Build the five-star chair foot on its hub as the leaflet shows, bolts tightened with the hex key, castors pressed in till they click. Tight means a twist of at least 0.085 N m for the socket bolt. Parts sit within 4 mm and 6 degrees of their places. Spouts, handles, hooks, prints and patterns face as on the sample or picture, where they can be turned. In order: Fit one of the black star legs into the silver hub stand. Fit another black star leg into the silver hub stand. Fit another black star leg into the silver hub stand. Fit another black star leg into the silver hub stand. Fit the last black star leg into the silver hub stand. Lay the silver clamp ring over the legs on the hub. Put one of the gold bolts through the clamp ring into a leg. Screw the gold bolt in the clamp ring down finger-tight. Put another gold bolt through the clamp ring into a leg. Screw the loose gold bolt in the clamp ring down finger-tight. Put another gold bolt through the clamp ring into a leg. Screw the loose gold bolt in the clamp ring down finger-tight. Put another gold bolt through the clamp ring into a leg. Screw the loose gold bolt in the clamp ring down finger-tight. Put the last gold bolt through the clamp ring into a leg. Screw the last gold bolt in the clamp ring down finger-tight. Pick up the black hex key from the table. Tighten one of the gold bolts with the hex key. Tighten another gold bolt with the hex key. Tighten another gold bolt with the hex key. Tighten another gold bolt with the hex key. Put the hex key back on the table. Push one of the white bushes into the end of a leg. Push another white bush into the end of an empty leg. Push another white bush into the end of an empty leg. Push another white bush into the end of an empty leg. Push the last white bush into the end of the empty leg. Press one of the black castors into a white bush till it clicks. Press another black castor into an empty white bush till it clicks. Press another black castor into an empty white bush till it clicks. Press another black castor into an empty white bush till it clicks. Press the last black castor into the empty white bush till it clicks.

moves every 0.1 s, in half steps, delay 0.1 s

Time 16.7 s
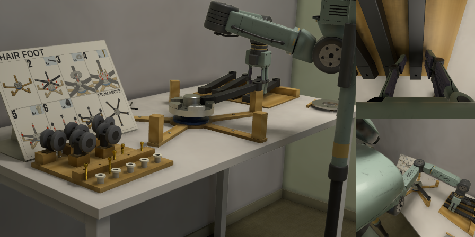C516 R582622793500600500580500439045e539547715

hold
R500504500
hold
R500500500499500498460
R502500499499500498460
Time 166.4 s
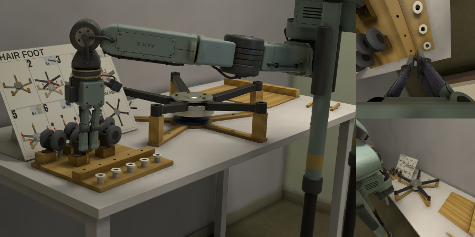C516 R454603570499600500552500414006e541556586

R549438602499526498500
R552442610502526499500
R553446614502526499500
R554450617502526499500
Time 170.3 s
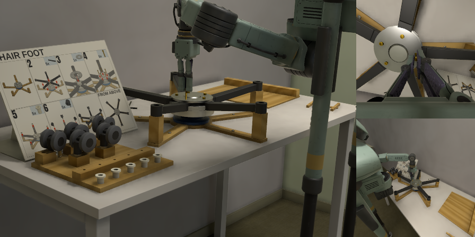C516 R513598695500600499460499409006e526540607

R500512500
R502512499
R500512500
R500512500
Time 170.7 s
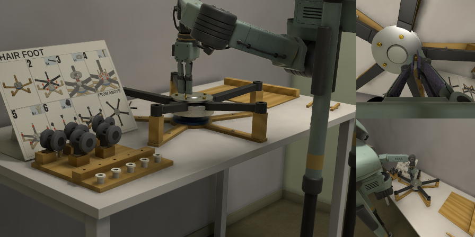C516 R513600695500600499460499408006e526542607

R500512500
R500512500
R500512500
R500510500
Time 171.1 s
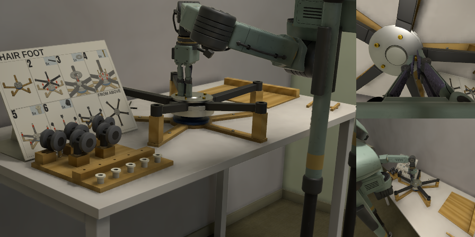C516 R513603696500600499460499408006e525543607

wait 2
R500500500
hold
R500500500500500500509
hold
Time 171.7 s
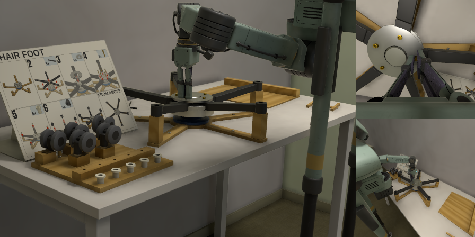C516 R513604696500600499460499409006e525543607

hold
hold
R503500497
R514504492
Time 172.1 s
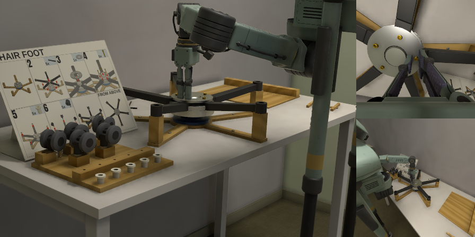C516 R513604696501600499460500408015e525543607

R523504493502500501500
R524502503
R515500514
R497502518
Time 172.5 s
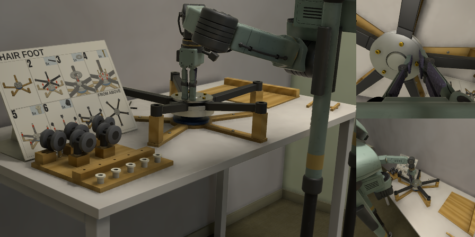C516 R516604695499600500460500408016e526544605

R483502520
R474500518
R474500518
R474500525e488496522
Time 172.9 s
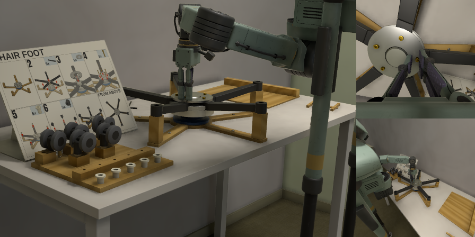C516 R513605697501600499460499408016e524544608

R474500518
R489498491
R512498465
R525500457
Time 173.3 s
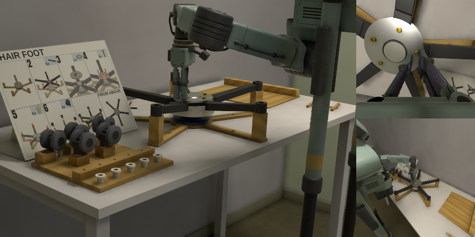C516 R511604695500600500459500409017e526543606

R530500476
R534500502
R523498522
R502500529
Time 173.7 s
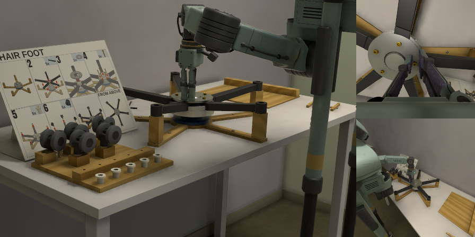C516 R516604694500600501460501409015e528543603

R482500522
R472500517
R472500519
R474498525
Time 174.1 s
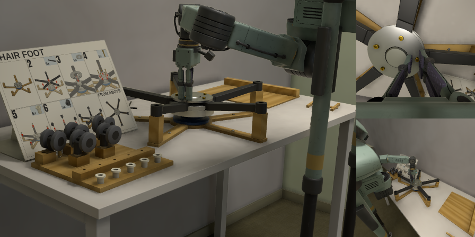C516 R513605696500600499460499408016e525543607

R474500518
R491500490
R512500463
R525500457
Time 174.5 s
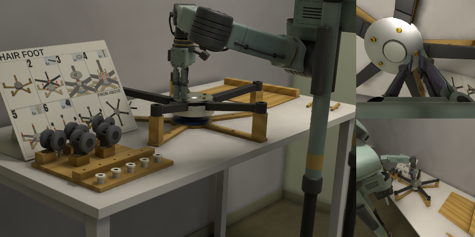C516 R510605696500600499459500409015e524543608

R530500476
R532500503
R523500522
R502500529
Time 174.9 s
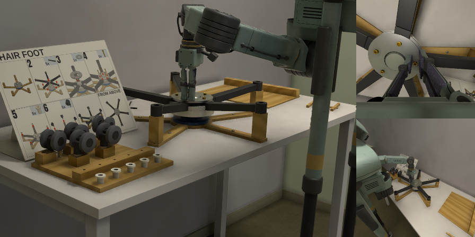C516 R516604694500600501460501409015e528544603

R484502522
R474502516
R472500519
R473500527
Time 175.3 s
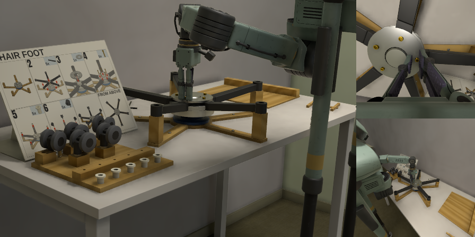C516 R513605696500600499460499408015e525543607

R474498518
R492500488
R512498463
R525498457
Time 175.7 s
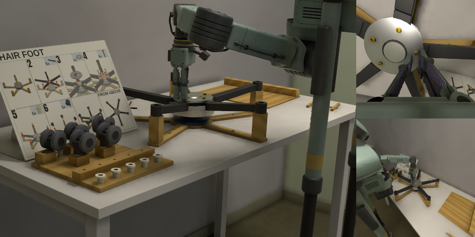C516 R510605696500600500459500409015e524543608

R531500478
R533500505
R523500522
R500500527
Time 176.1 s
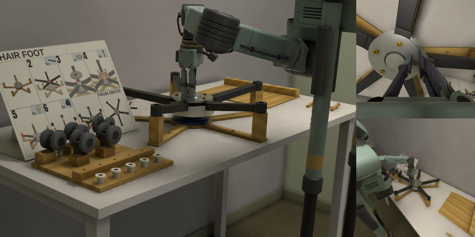C516 R516604694500600501460501409015e527544603

R481502520
R474502516
R474504518
R472504525e487498520
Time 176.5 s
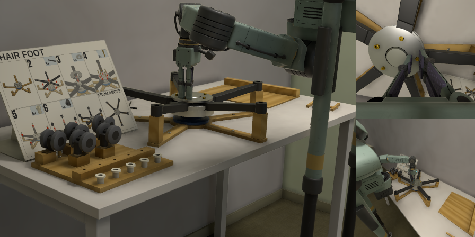C516 R513604697500600499460499408015e525543607

R474502516
R490504488
R510502464
R523502458
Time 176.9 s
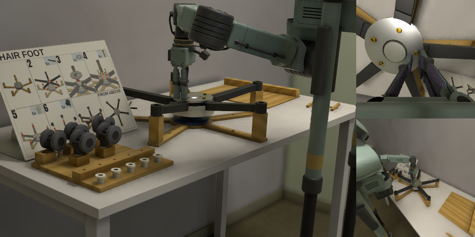C516 R510604696500600499460500409015e524542608

R532500476
R534500502
R523498522
R500500529
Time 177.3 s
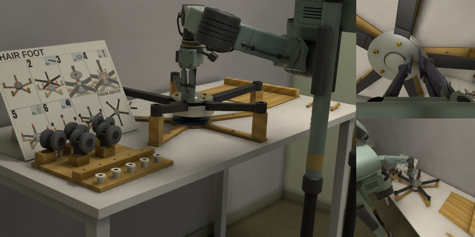C516 R516604694500600501460501409015e528543603

R482500522
R474500516
R474500518
R474500525
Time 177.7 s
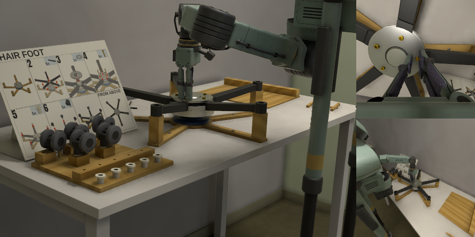C516 R513604697500600499460499408015e525542607

R474502518
R490502488
R512500463
R525500457
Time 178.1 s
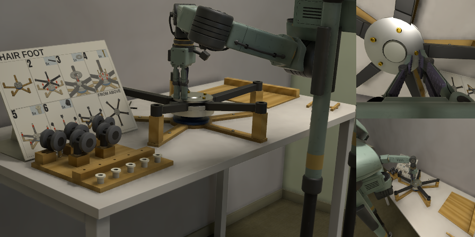C516 R511604695500600500459500409017e526543606

R527500473
R522500491
R515500502
R507500508
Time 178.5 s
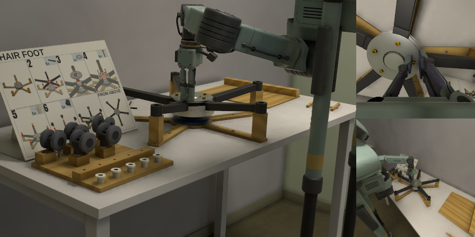C516 R515604693500600501460501408015e528543603

hold
hold
hold
hold
R498488501
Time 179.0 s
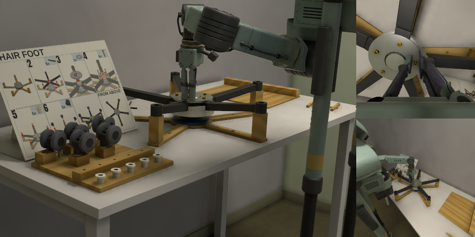C516 R516604694500600500460500409015e527543604

R497474503500496500500
R491466511500478500500
R483468520500454500500
R474476531500428500500e485478534
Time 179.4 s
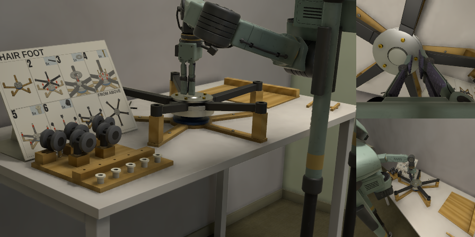C516 R515599695500600500469500405015e527540605

R465484538500410500500e477488542
R463490543500402500500e476490545
R461490543500398500500e474500545
R461492545500396500500e478492546
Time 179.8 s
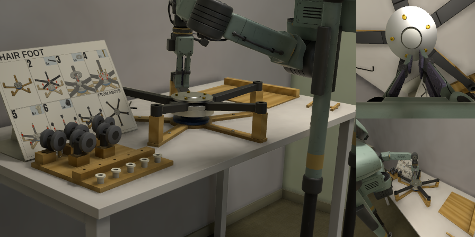C516 R508596703500600500531500405015e524537613

R461496543500396500500e476502547
R461496543501398502500e478506544
R461500543501396502500e481498548
R461504545501396502500e480504546
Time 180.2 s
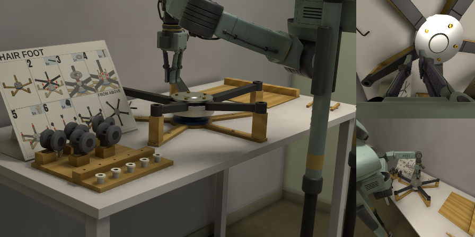C516 R500595712500600500587500450015e519537623

R461506545501396502500e479510548
R461512543500396500500
R461512543500398500500
R463512543501398502500
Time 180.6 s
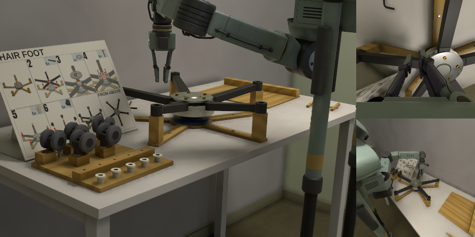C516 R491597721501600500598499521015e515538633

R463512543501398502500e487506548
R463514543501398502500e484522544
R463518543501396502500e487518548
R463520543501398502500
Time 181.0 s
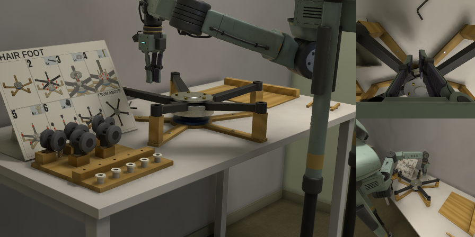C516 R484599730501600500559500581015e512539643

R462522541501396502500
R464522540500398500500
R464526540500396500500
R466528539501396502500
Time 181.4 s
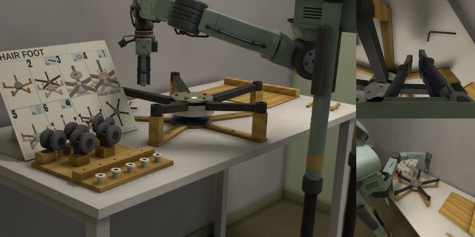C516 R476604738501600500490500600015e511540654

R465530538501396502500
R468530539501396502500
R467532537501398502500
R469532536501400502500
